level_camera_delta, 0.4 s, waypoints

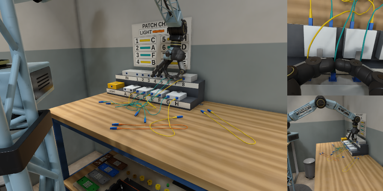R 156 199 1009, -10 99 -5, -80 -6 60, 0, tips 0 -12 158, 30 116 164, 0 9 160, -30 114 165. Base. Camera 347, -1 28 96, 100 4 0

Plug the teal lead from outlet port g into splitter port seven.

R451486490501491499517t500490500i500509493m500510500r500510492 B500500500
